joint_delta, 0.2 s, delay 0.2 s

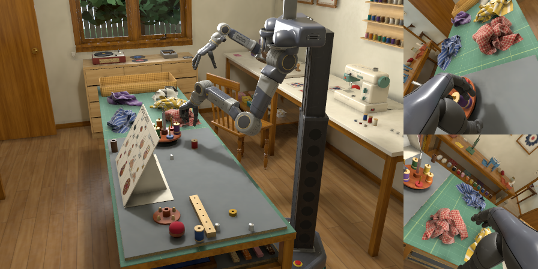R joints 85 68 -63 108 76 -84 -1, 440 -364 318, 0 0 -100, 97 26 0, 96, tips 15 -12 123, 21 106 124, 4 106 125, -13 107 122, -28 104 102. L joints 26 34 -64 92 31 -68 -1, 494 7 124, 2 0 -100, -72 69 -1, 44, tips 15 -17 124, 24 -76 125, 7 -77 125, -10 -41 66, -21 -40 59. Torso joints 726. Base. Camera 300 1837 841, 7 -92 -39, -100 -7 -2

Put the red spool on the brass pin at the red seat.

R498500499498499501500500 L701380446548491501363501t500500500r500500500l500501501
